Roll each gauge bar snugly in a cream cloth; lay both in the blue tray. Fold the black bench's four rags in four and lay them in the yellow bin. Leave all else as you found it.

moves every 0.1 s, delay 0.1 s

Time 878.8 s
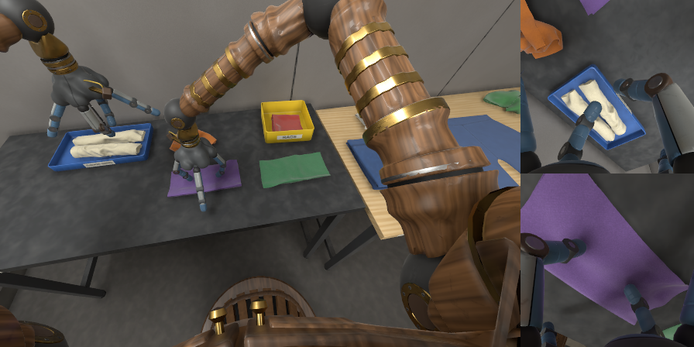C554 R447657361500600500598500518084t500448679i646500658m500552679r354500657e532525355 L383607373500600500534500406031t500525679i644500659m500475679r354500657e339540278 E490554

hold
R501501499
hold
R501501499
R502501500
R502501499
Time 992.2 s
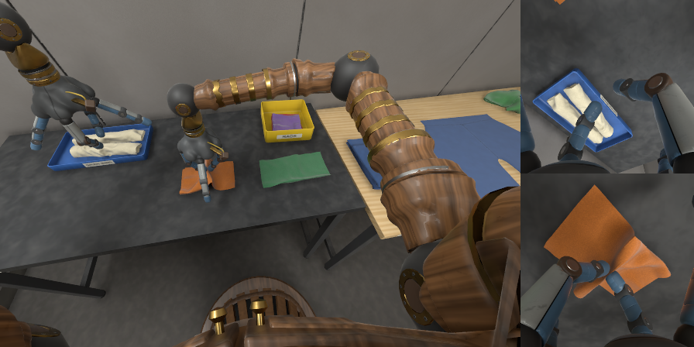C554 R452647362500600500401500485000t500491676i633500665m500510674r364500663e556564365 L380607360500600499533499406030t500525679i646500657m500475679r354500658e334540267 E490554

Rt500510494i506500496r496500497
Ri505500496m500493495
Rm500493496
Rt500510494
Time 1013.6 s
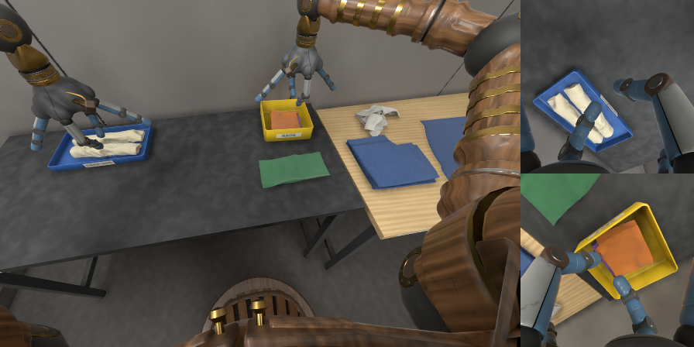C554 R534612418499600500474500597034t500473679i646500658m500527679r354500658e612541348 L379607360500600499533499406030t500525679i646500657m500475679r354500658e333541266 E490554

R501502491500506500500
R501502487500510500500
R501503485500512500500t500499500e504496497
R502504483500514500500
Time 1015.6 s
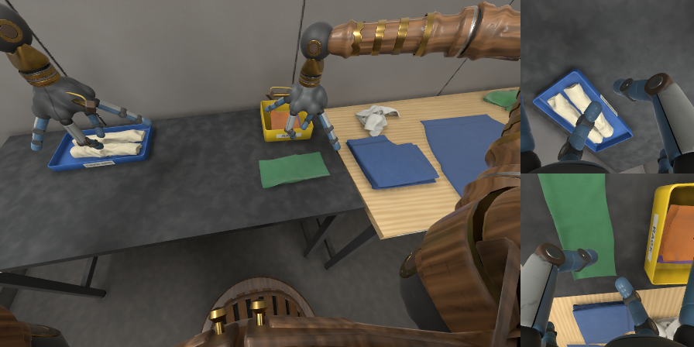C554 R534625385500600500571500570043t500468679i646500658m500531679r354500658e626534336 L379607360500600499533499406030t500525679i646500657m500475679r354500658e333541267 E490554

R500511487500515500500
R501511488500515500500
R501511487500515500500
R500511487500515501500
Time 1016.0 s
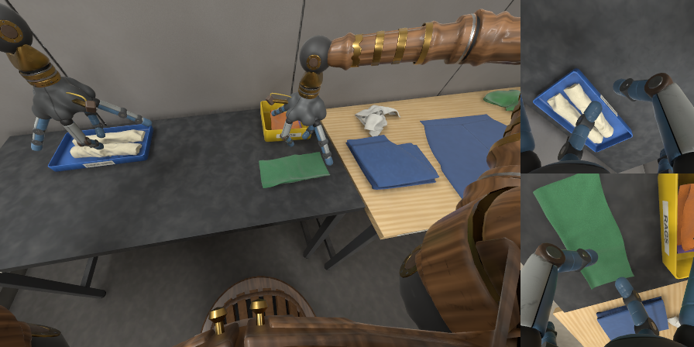C554 R534629380500600500584500554043t500468679i646500658m500531679r354500658e626535336 L379607360500600499533499406030t500525679i646500657m500475679r354500658e333541267 E490554

R500511488500515501500e499501501
R501512489500515500500
R501513489500515500500
R500514490500513500500
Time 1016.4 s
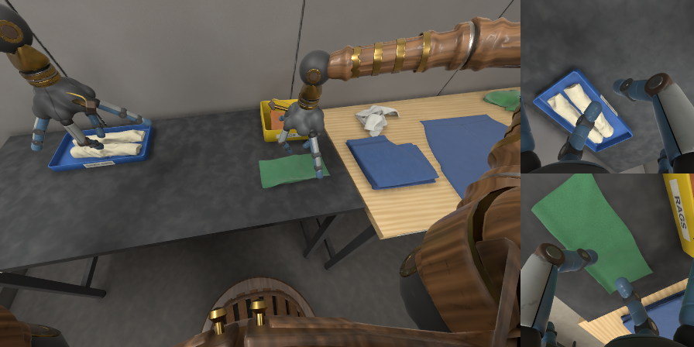C554 R534635375500600500595500532043t500468679i646500658m500531679r354500658e627535336 L379608360500600499533499406030t500525679i646500657m500475679r354500658e333541267 E490554

R500517491500509500500
R500522493500505500500e497512506
R500525497e497514507
R500523498e497515507
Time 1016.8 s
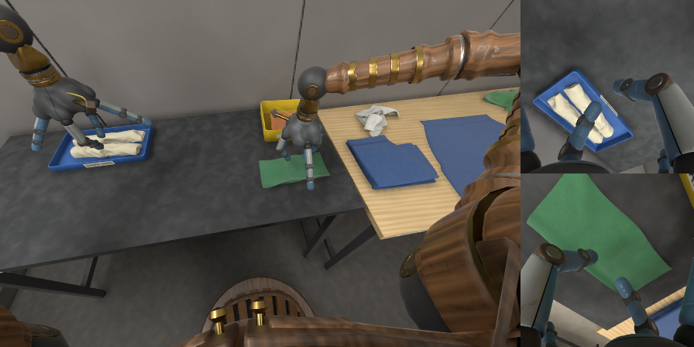C554 R534643372500600500599500517043t500468679i646500658m500531679r354500658e626539337 L379607360500600499533499406030t500525679i646500657m500475679r354500658e333541267 E490554

R500519499e498514506
R500513499e499511504
R501509499e498507503
R501504499
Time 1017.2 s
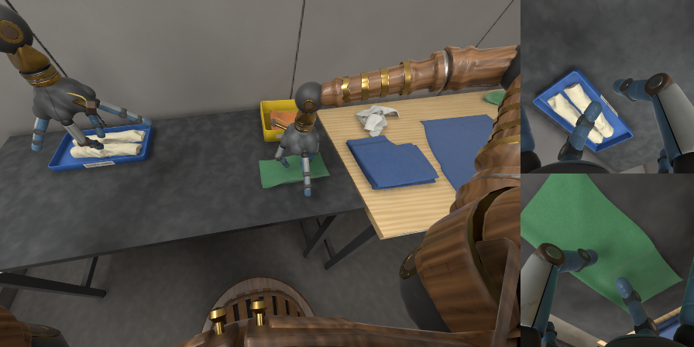C554 R534652372500600500599500517043t500468679i646500658m500531679r354500658e626544339 L379608360500600499533499406030t500525679i646500657m500475679r354500658e333541267 E490554

hold
hold
R500504499
R500509499
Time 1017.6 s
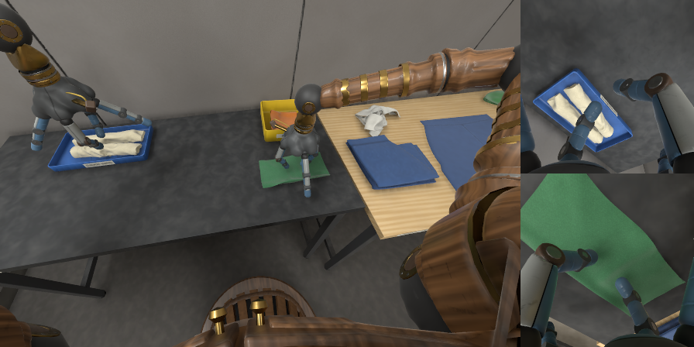C554 R534653372500600500599500517043t500468679i646500658m500531679r354500658e625544339 L379607360500600499533499406030t500525679i646500657m500475679r354500658e333541267 E490554

R501510499
R501509499
R501505499
hold
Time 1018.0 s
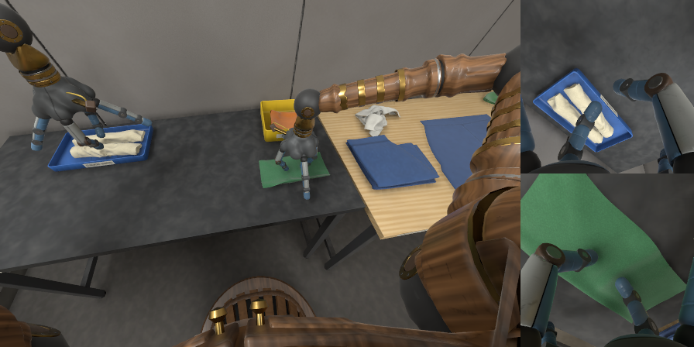C554 R534657372500600500599500517043t500468679i646500658m500531679r354500658e625547340 L379607360500600499533499406030t500525679i646500657m500475679r354500658e333541267 E490554

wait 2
R500500499
hold
R500501499
hold
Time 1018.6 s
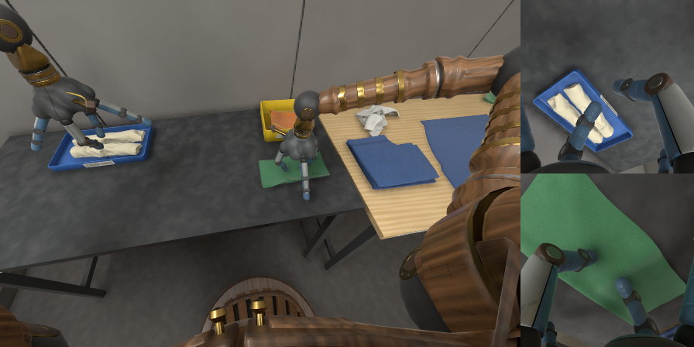C554 R534658372500600500599500517043t500468679i646500658m500531679r354500658e625548340 L379607360500600499533499406030t500525679i646500657m500475679r354500658e333541267 E490554

R501500499
R501500499
R501501499
hold
R501501500
hold
R501501499m501500500
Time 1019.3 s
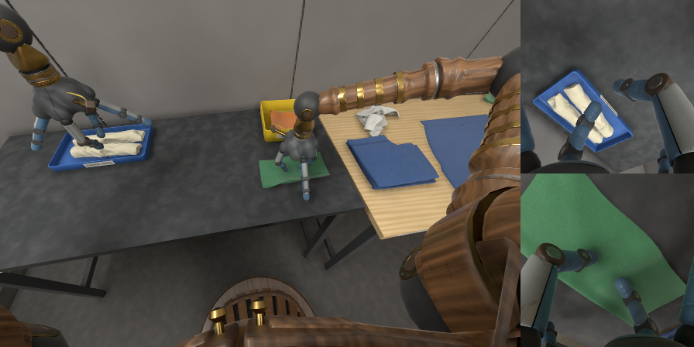C554 R534659372500600500599500517043t500469679i646500658m500531679r354500658e625548340 L379607360500600499533499406030t500525679i646500657m500475679r354500658e333541267 E490554

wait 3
R501502499t500505500m500496500
hold
R501501499500500500500t500504500m500496500
Rt500504500m500496500
Rt500504500m500496500
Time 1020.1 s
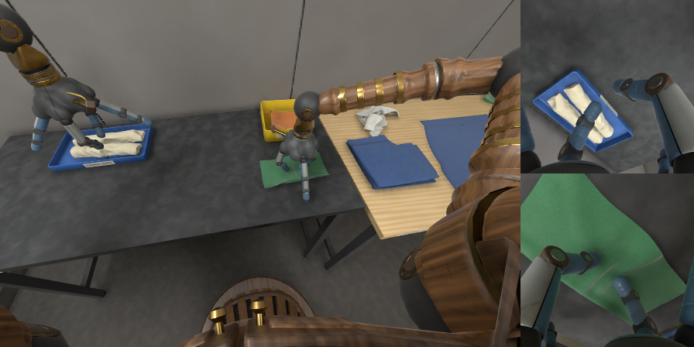C554 R534659372500600500598500517033t500474678i646500658m500527678r354500658e625549340 L379607361500600499533499406030t500525679i646500657m500475679r354500658e333541267 E490554

Rt500504501m500496501
Rt500504501m500496501
Rt500504500m500496500
Rt500505500m500495500
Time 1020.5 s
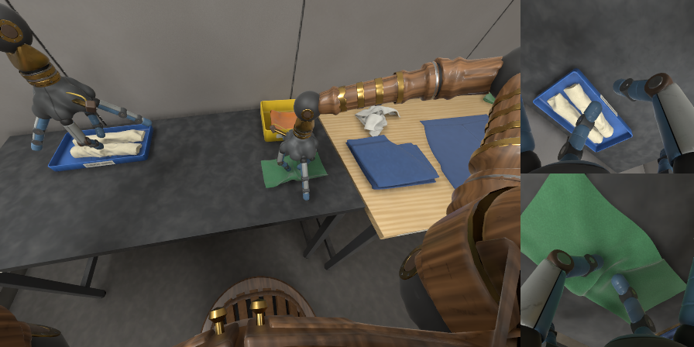C554 R533658372500600500598500517022t500480679i646500658m500522679r354500658e625549340 L379607361500600499533499406030t500525679i646500657m500475679r354500658e333541267 E490554

Rt500505500m500495500
Rt500504500m500496500
R501500499t500505500m500495500
Rt500505500m500495500
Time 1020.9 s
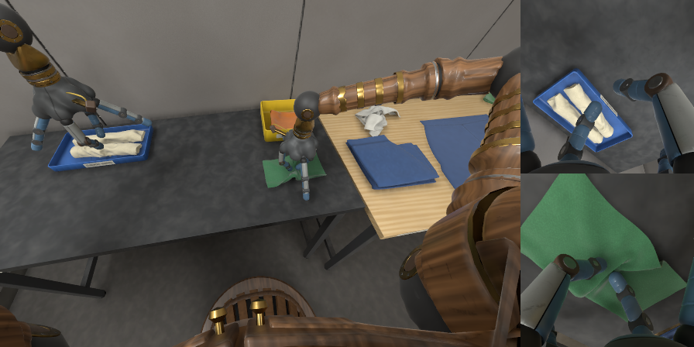C554 R534659372500600500598500517011t500486679i646500658m500517679r354500658e625549340 L379607360500600499533499406030t500525679i646500657m500475679r354500658e333541267 E490554

R501501499t500505500m500495500
Rt500506500m500494500
Rt500506499m500494499
Rt500501499m500493499
